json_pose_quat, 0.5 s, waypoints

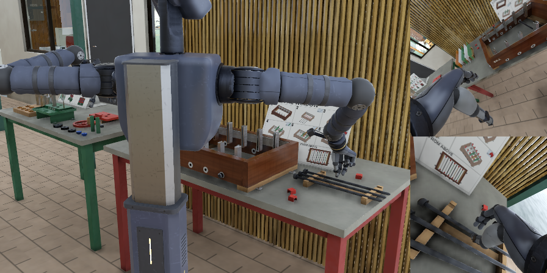R 515 -510 60, 0 -1 -100, 90 -44 0, 17, tips 15 31 125, 23 63 125, 6 63 126, -10 40 66, -21 40 59. L 340 419 333, 0 0 -100, -95 30 0, 96, tips 15 12 123, 21 -106 124, 4 -106 125, -13 -107 122, -28 -104 102. Base. Camera -1161 -470 683, 92 28 -28, 29 -96 -1
{"right": {"position": [0.515, -0.510, 0.060], "rotation": [0.003, 0.850, 0.527, -0.002], "gripper": 0.017, "thumb": [0.015, 0.031, 0.125], "index": [0.023, 0.063, 0.125], "middle": [0.006, 0.063, 0.126], "ring": [-0.010, 0.040, 0.066], "little": [-0.021, 0.040, 0.059]}, "left": {"position": [0.340, 0.419, 0.333], "rotation": [0.000, -0.593, 0.805, 0.001], "gripper": 0.096, "thumb": [0.015, 0.012, 0.123], "index": [0.021, -0.106, 0.124], "middle": [0.004, -0.106, 0.125], "ring": [-0.013, -0.107, 0.122], "little": [-0.028, -0.104, 0.102]}, "base": [0.000, 0.000, 0.000]}

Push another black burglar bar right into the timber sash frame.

{"right": {"position": [0.516, -0.511, 0.031], "thumb": [0.015, 0.030, 0.124], "little": [-0.022, 0.040, 0.058]}}
